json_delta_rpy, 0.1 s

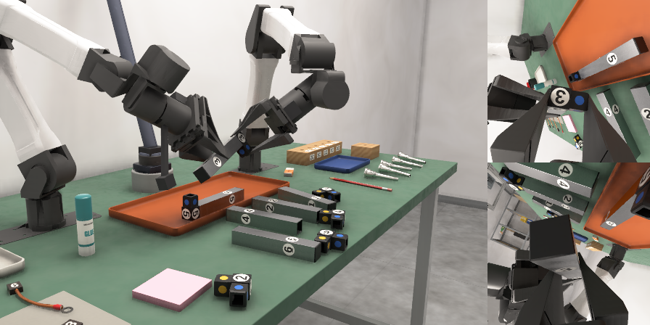R 288 -69 926, 15 87 -46, -82 -15 -55, 24. L 267 24 939, -41 -71 -57, 48 36 -80, 46. Camera 868 -680 1103, -63 74 -22, 76 65 1

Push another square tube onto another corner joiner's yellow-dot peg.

{"right": {"position": {"x": -0.3, "y": 0.2, "z": 0.2}, "rotation": {"roll": 0.1, "pitch": 0.1, "yaw": -0.1}, "grip": 0.55}, "left": {"position": {"x": 0.7, "y": -0.5, "z": 0.0}, "rotation": {"roll": -0.1, "pitch": -0.2, "yaw": 0.1}, "grip": 0.48}}
